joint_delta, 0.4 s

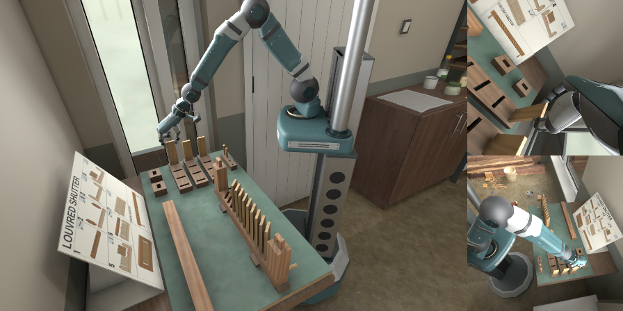R joints -17 29 112 -1 -23, 602 171 154, 15 -20 -97, 81 58 0, 19, tips 15 23 124, 15 69 125, 6 44 69. Torso joints 653. Base. Camera 146 1014 649, 18 -83 -53, -98 -18 -5

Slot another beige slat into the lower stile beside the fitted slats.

R479437505558503485t501511498i501491498m500500496 B500500500
